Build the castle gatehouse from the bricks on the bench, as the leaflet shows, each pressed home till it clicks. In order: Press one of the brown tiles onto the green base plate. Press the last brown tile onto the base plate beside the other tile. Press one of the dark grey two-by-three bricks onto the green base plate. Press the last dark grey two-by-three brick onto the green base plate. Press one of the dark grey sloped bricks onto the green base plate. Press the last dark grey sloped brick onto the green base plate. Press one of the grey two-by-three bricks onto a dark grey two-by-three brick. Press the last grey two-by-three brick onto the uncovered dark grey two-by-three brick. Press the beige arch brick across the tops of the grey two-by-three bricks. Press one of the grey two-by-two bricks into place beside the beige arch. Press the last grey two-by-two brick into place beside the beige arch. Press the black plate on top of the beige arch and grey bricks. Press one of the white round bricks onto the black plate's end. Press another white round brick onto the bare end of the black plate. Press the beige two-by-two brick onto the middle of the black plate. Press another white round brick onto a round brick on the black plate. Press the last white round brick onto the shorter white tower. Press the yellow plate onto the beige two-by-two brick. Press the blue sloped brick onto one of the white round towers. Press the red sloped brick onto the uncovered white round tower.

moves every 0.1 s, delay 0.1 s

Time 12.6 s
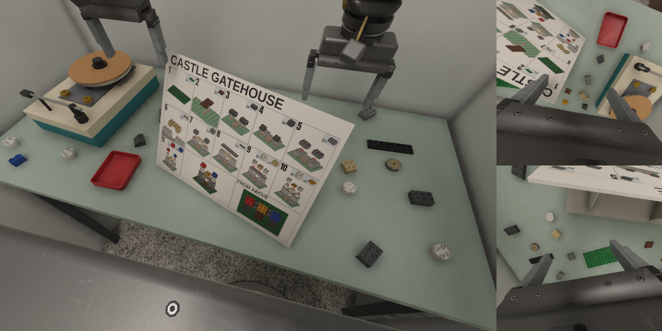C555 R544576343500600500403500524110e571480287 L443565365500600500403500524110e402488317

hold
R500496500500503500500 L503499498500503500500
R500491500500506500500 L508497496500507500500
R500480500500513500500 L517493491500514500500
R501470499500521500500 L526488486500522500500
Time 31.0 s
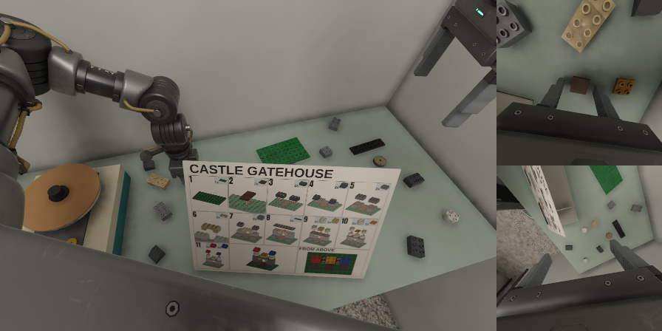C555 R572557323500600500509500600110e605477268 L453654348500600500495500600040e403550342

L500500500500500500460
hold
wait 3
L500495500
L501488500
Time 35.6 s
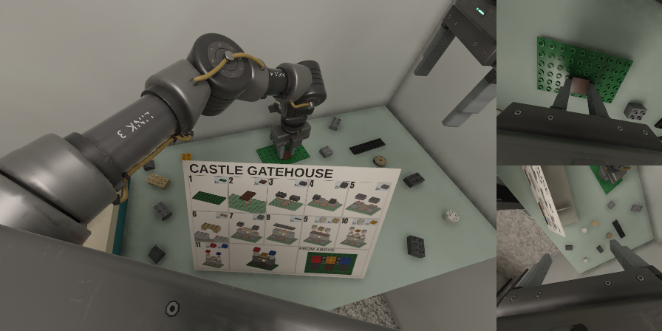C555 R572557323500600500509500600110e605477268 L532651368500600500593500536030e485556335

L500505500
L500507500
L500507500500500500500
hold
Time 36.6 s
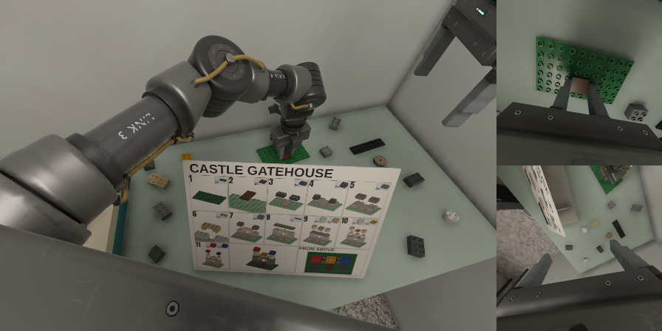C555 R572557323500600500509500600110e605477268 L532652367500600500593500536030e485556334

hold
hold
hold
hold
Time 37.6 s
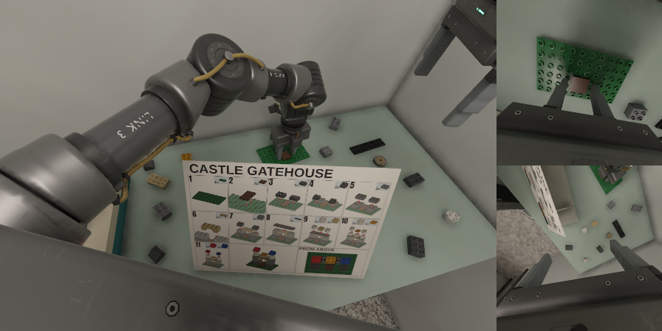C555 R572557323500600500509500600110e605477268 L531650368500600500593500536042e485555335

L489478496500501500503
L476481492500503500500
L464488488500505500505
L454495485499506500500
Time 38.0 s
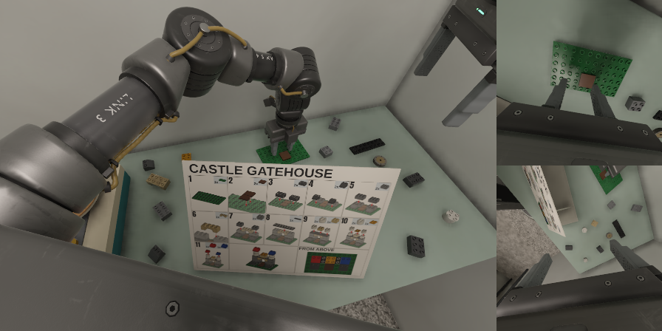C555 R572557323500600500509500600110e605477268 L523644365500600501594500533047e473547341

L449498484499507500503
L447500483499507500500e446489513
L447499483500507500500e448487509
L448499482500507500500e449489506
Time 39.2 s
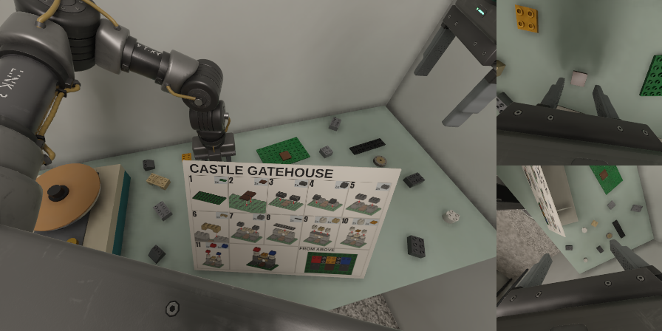C555 R572557323500600500509500600110e605477268 L477646351500600500599500512054e426542348

hold
hold
L500506500
L500512500
L499519500
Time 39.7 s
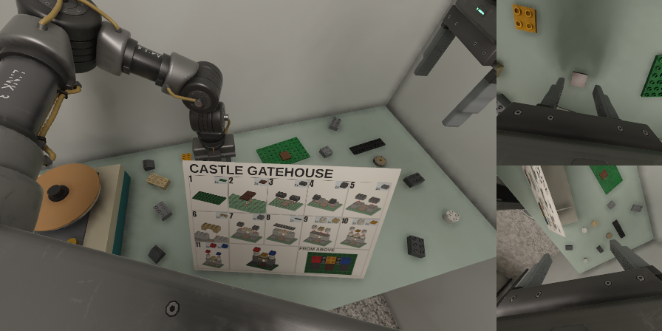C555 R572557323500600500509500600110e605477268 L477648351500600500599500512054e427544348

L499521501
L500517500
L500510500
hold
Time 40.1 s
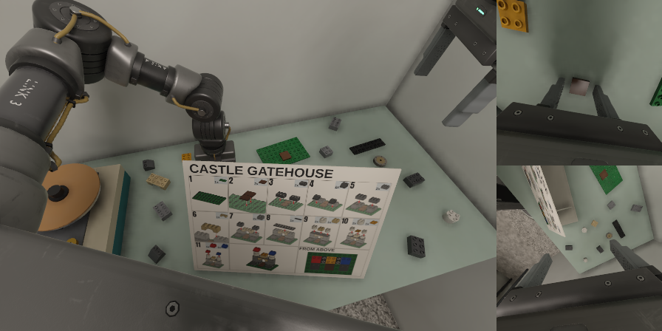C555 R572557323500600500509500600110e605477268 L477655351500600500599500512054e428549348

L500502500
hold
hold
L500500499
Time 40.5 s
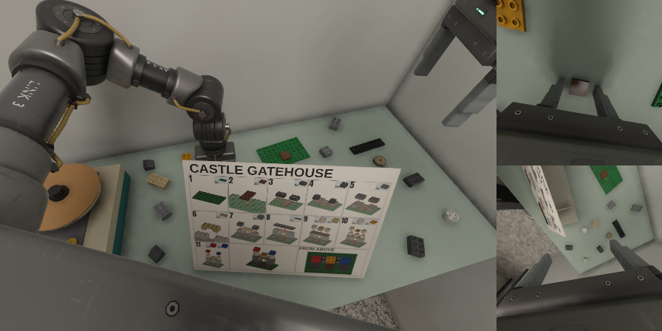C555 R572557323500600500509500600110e605477268 L477655351500600500599500512054e428549348

L500499499
L500497498
L499496498500500500500
L499496499
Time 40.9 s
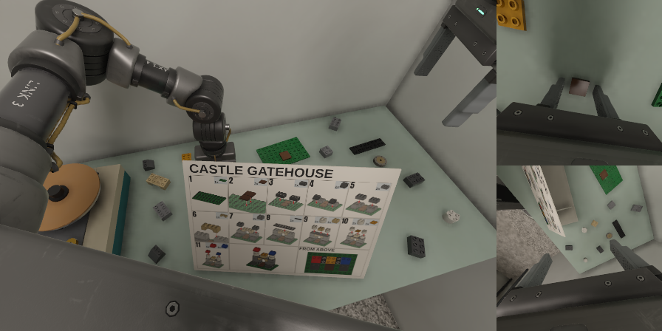C555 R572557323500600500509500600110e605477268 L477654350500600500599500512054e428548348

hold
hold
hold
L500500500500500500460
L500500499500500500460
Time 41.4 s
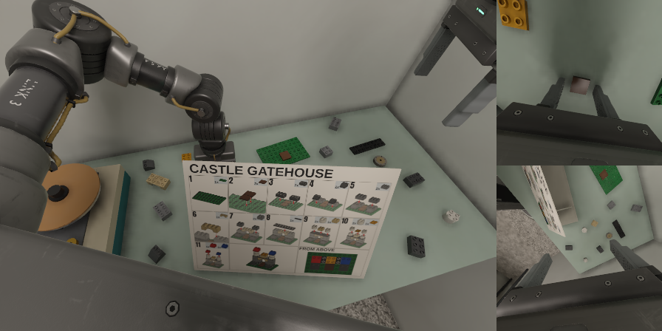C555 R572557323500600500509500600110e605477268 L477654350500600500599500512054e427548348

L500500499500500500460
L500500500500500500460
L500500500500500500467
hold
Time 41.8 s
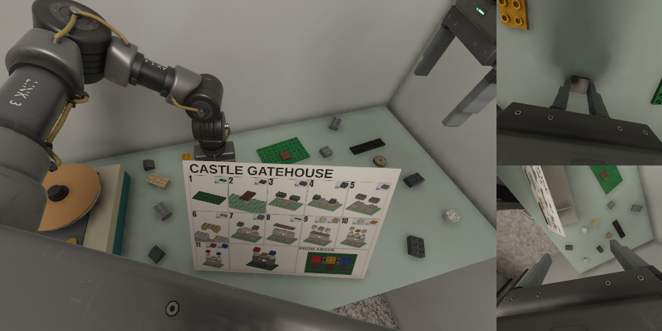C555 R572557323500600500509500600110e605477268 L477654350500600500599500512030e427548348

hold
hold
L500495500
L501488500e500488500
L503479501e500481500
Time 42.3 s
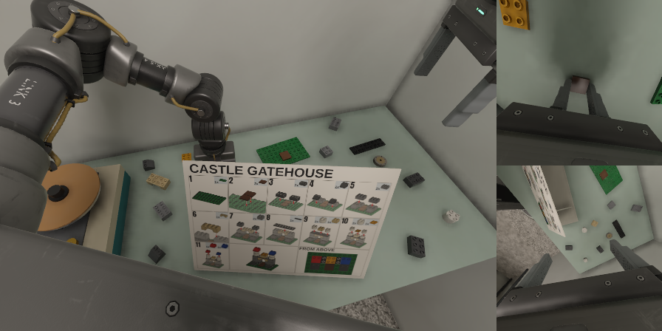C555 R572557323500600500509500600110e605477268 L477652350500600500599500512030e427546348

Re500500500 L506473502
L517476508500498500500
L529483514500496500500
L541491521500494500500
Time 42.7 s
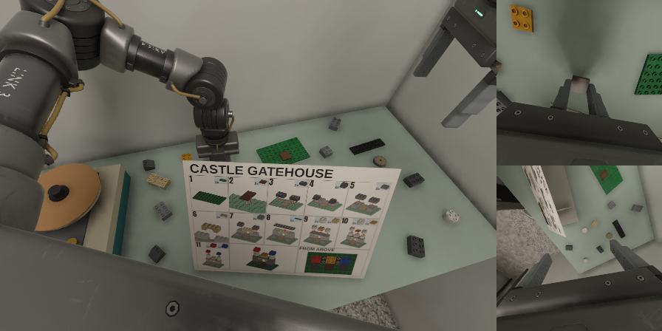C555 R572557323500600500509500600110e605477268 L483643353500600500599500515030e432540348

L549498524500493500500
L553501526500492500500e554505498
L554501526500492500500
L554501526501493500500
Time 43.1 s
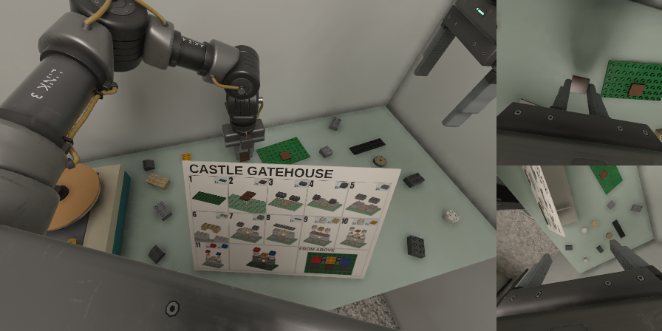C555 R572557323500600500509500600110e605477268 L502643362500600499597500525030e452542347

L552502525501493500500
L550503525501493500500
L546504524501493500500
L536507518501495500500
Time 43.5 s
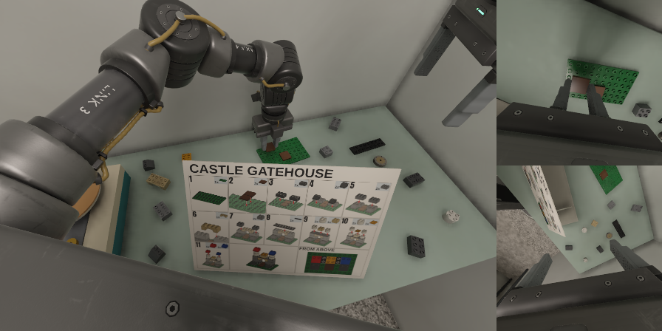C555 R572557323500600500509500600110e605477268 L522644372500600499594500534030e476549340

L524510512501497500500
L511511506
L503509503
hold
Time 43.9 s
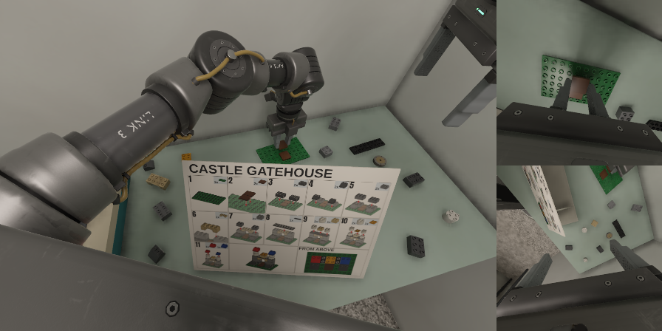C555 R572557323500600500509500600110e605477268 L529647375500600500593500536030e486555334

hold
hold
hold
L500501500
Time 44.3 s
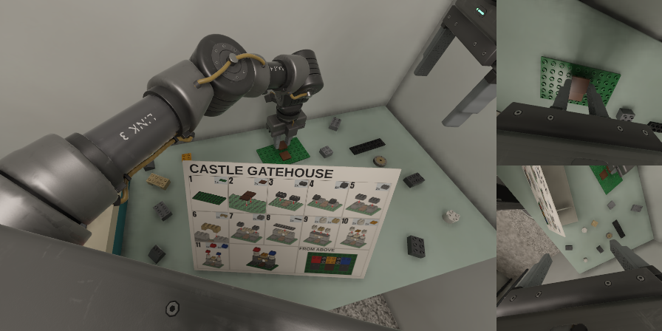C555 R572557323500600500509500600110e605477268 L529648375500600500593500536030e486555334

L500502500
L500504499
L500506499
L500507500
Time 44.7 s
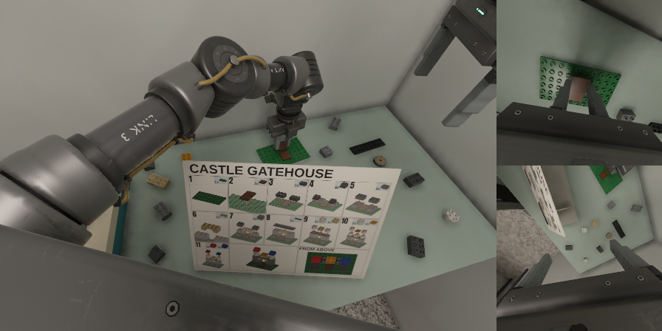C555 R572557323500600500509500600110e605477268 L529649375500600500593500536030e487557333

L500507500
L499505500
L499503500
hold
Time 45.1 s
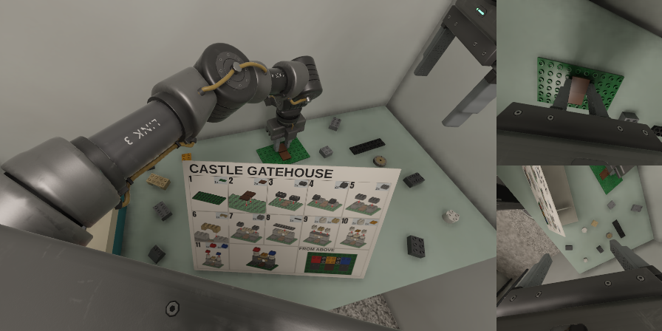C555 R572557323500600500509500600110e605477268 L529651375500600500593500536030e487558333

L500501500
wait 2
L500502500
L500504500
L500506500
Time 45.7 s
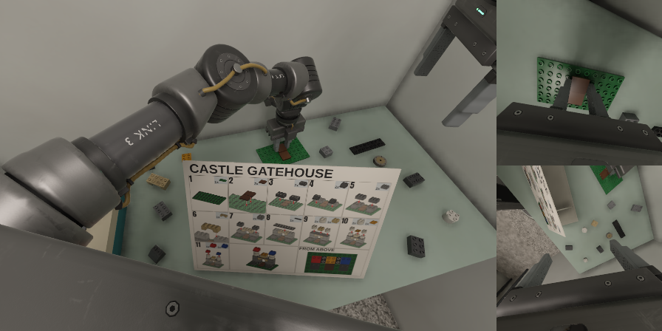C555 R572557323500600500509500600110e605477268 L529651375500600500593500536030e488559333

L500507500
hold
hold
hold
L500502500
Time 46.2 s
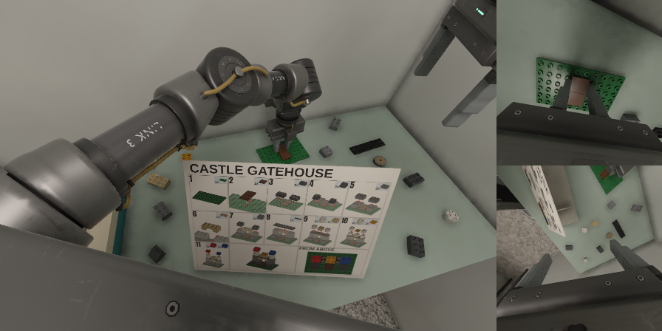C555 R572557323500600500509500600110e605477268 L529652375500600500593500536030e488560333

L500500500500500500512
hold
hold
hold
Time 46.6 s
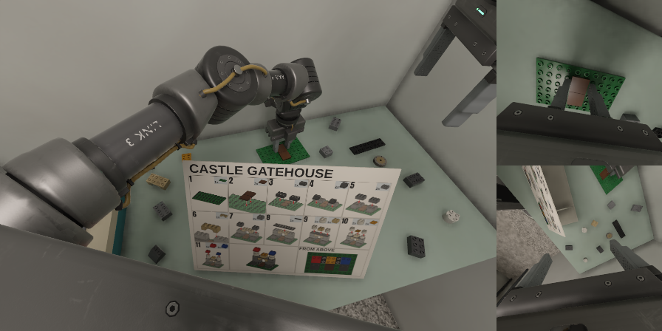C555 R572557323500600500509500600110e605477268 L529652375500600500593500536042e488559333

hold
hold
R503507497500504500500 L500494500
R507515494500509500492 L499488499
R513529490500517500500 L496479498500501500500
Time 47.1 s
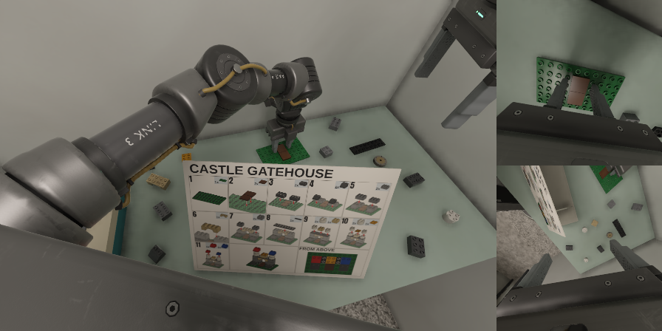C555 R573559322500600500515500599108e607478268 L529650375500600500593500536042e487557333

R517539486500523500488 L491473495500502500500
R520547483500528500500 L481469490500505500500
R521550481500531500494 L470469484499507500500
R521550481500531500500e529528502 L462471480499510500500e445463520
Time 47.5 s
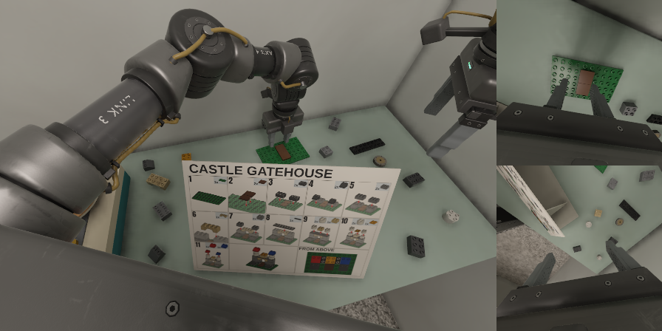C555 R580577316500600500548500588090e619488269 L522639371500600501595500531042e473545341

R521550481500531500493e529532502 L458472478499511500500
R521550481500531500500e529536503 L457473476500511500500
R522552481500532500494e533546502 L456473476499511500500
R523551482500531500500e530546500 L457473476499511500500
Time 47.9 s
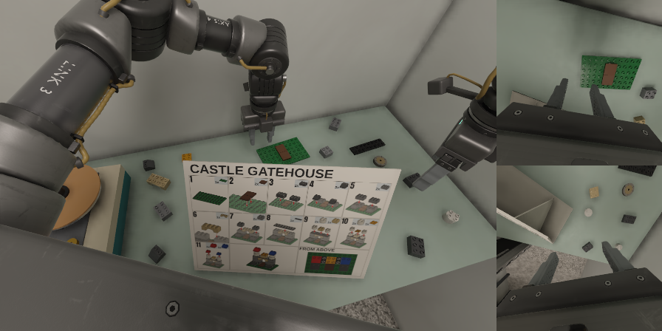C555 R589597308500600500580500560077e631503270 L506629363500600501599499516042e452533346

R523551482500531500494 L456473476499511500500
R522550481500531499500e525544495 L456473476499511501500
R521550481500531499493e524547493 L455473476499511501500
R522550481500531500500e522544489 L457474477499510501500
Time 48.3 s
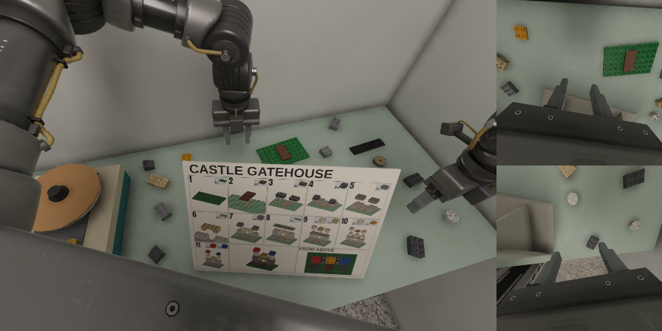C555 R598617301500600500598500522064e641521268 L489618354500600501600500501042e434523345

R523551482500531500494e520543486 L460476479499510500500
R522550482501531500500e517543484 L469481484499508500500
R519548483501529500500e516546482 L479487489499505501500
R516541487500522500500e512537485 L489494494499502501500
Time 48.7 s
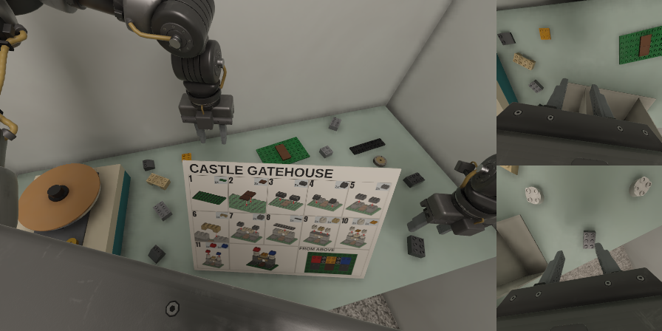C555 R606636294500600500598500481058e648538262 L476610348501600501600499491042e420517341

R512535490500515500500
R507523495500508499500
R502512498500503499497
R499504500500500500497 L499500500
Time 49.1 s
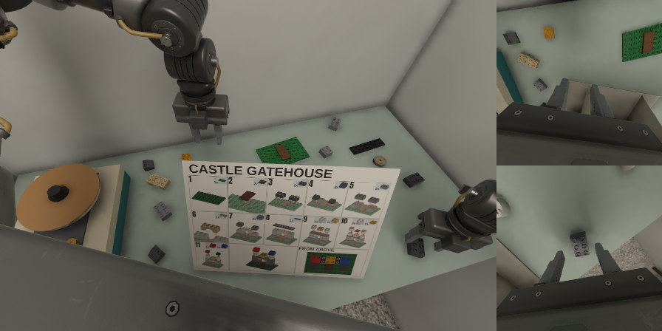C555 R609646291500600500594500467058e650546260 L475609347500600500600500490042e419516341

R499501500501500500497
hold
R500500500500500500500
hold
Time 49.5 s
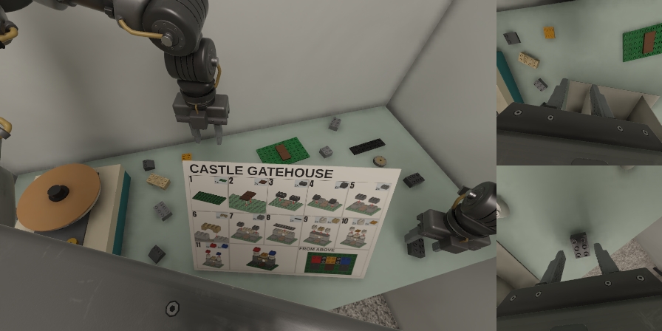C555 R609647292500600500594500467055e650546260 L475609347500600500600500490042e419516341

hold
hold
hold
hold
R501503499
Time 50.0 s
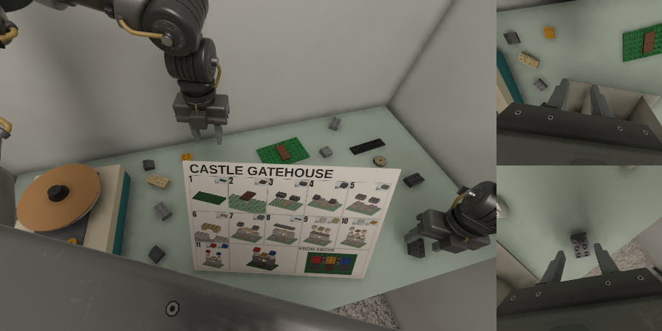C555 R609647292500600500594500467055e650546260 L475609347500600500600500490042e419516341

R502506499
R502511499
R502513500
R501513500
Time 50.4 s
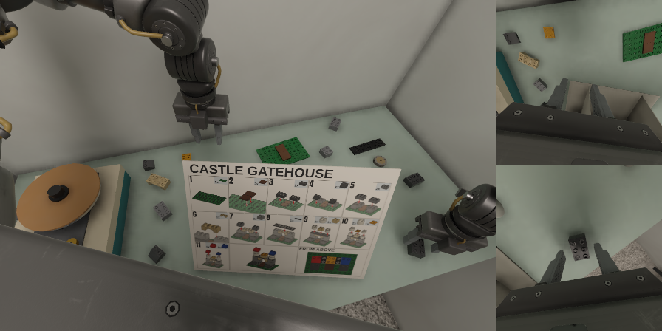C555 R610650291500600500594500467055e650548260 L475609347500600500600500490042e419516341

R501510500
R500505500
hold
hold
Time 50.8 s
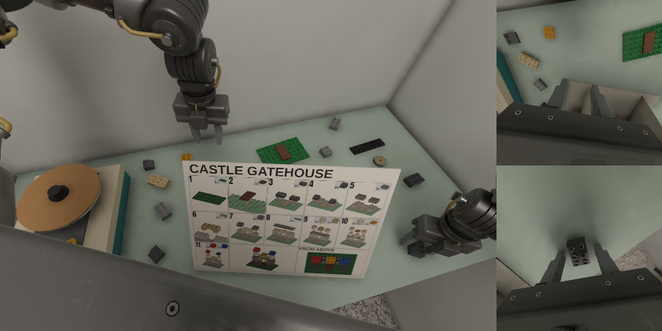C555 R610653291500600500594500467055e650550260 L475609347500600500600500490042e419516341

R500500500500500500460
R500500500500500500460
R500500500500500500460
R499500500500500500460
hold
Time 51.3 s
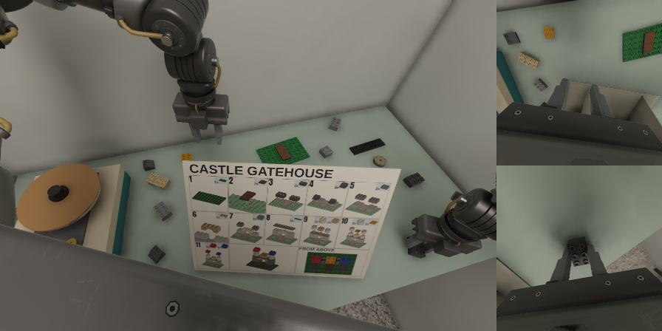C555 R610653291500600500594500467030e650550260 L475609347500600500600500490042e419516341

hold
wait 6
R500494500
R500487500
R499478502
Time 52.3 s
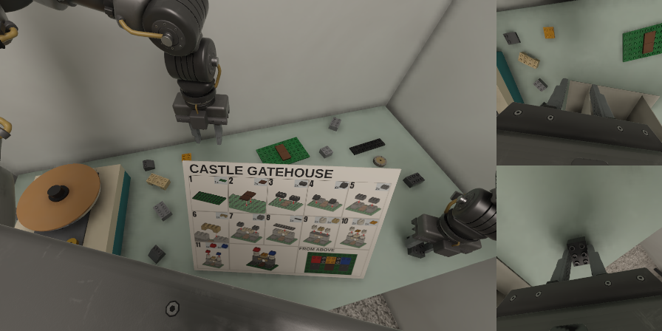C555 R610652291500600500594500467030e650549260 L475609347500600500600500490042e419516341

R496473506500502500500
R490475519500505500500
R483483531500508500500
R477492543500511500500e475492543
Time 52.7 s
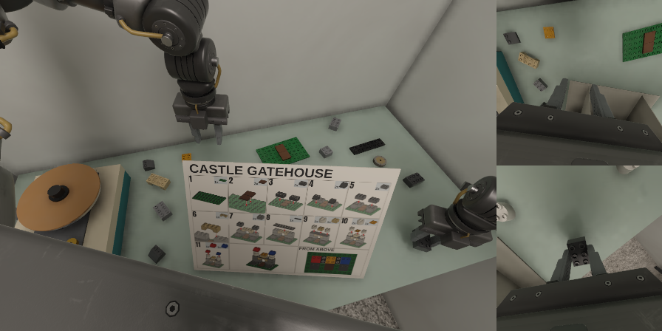C555 R607643296500600500593500463030e647544265 L475609347500600500600500490042e419516341

R473498550500513500500e470494548
R471500554500514500500
R470500554500514500500
R471501554501514500500
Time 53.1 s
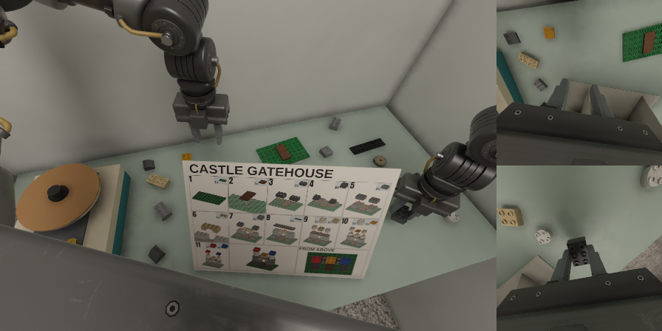C555 R597642315500600500585500447030e635542283 L475610347500600500600500490042e419516341

R470500554501514500500
R468501551501514500500
R464500548500513500500
R459501542500513500500
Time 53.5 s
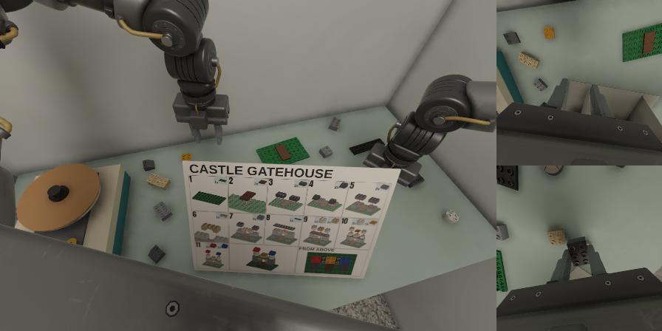C555 R585642336500600500573500432030e620545298 L475610347500600500600500490042e419516341

R455500539501514500500
R452500536501514500500e447504527
R450500535500514500500 Le500499500
R450500536500514500500
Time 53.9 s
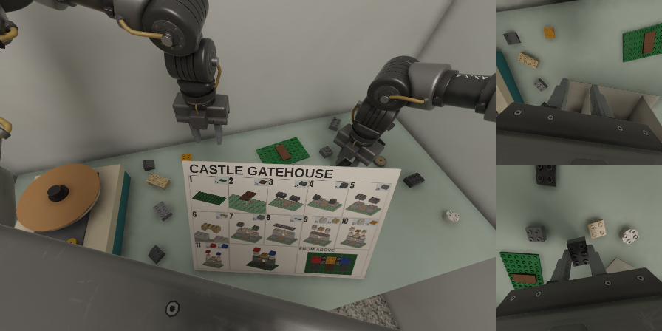C555 R568641351500600500560500420030e599546310 L475609347500600500600500490042e419516341

R449500536501514500500
R452503533501513499500
R456503531501512500500
R466506524501510500500
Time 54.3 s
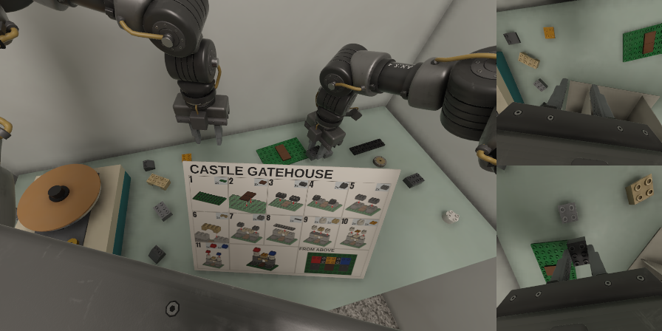C555 R549643365500600499544500410030e573552316 L475610347500600500600500490042e419516341

R477510516501507500500
R489511509
R497508504
R501505501500500500500
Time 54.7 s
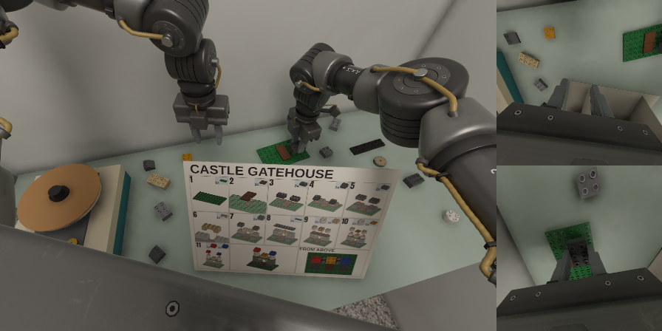C555 R541647371500600500536500407030e561557317 L475610347500600500600500490042e420516341

hold
hold
hold
R501500499
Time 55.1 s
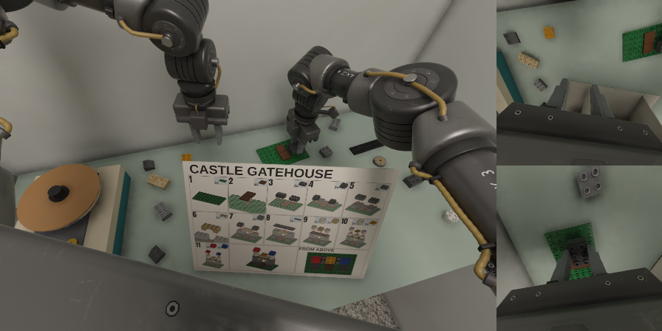C555 R541647371500600500536500407030e560557317 L475610347500600500600500490042e419516341

R501501499
R502504500
R501506500
R500506499
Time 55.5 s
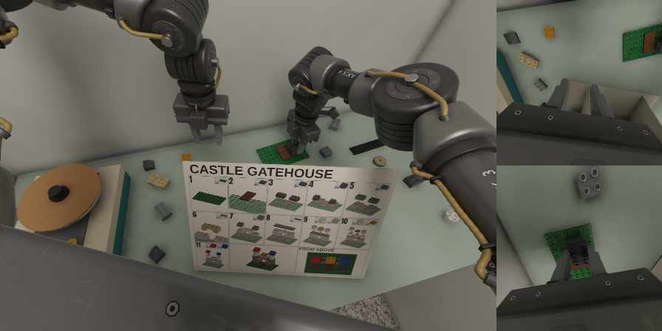C555 R541648371500600500536500407030e560558317 L475610347500600500600500490042e419516341

R500506499
R500505500
hold
R500501500
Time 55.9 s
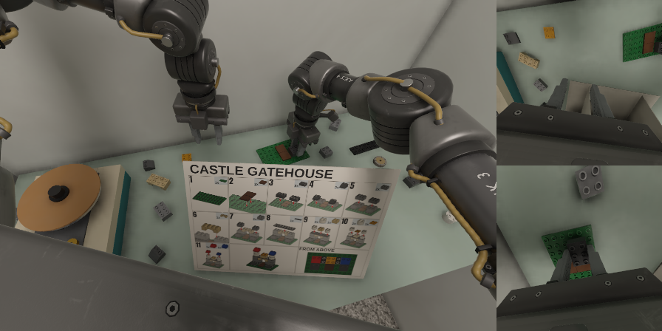C555 R541651371500600500536500407030e560559316 L475610347500600500600500490042e419516341

hold
hold
R500498500
R500497500
hold
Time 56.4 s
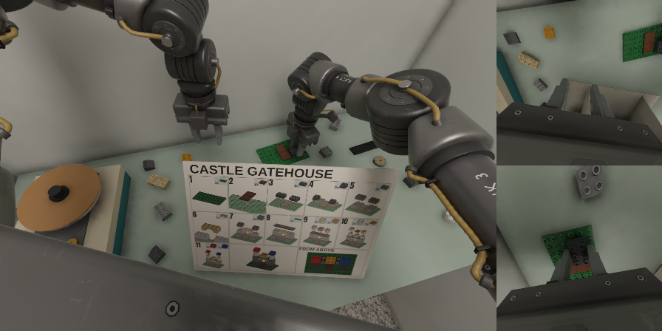C555 R541650371500600500536500407030e560559316 L475610347500600500600500490042e419516341

hold
R499501500
R499503500
R500505500
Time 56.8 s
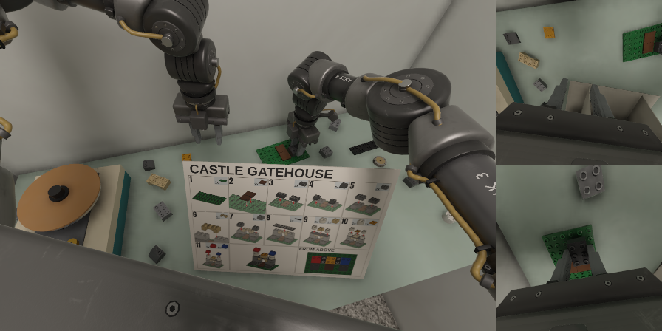C555 R541651371500600500536500407030e559559316 L475610347500600500600500490042e419516341

R501507500
R500508500
R500511500
hold
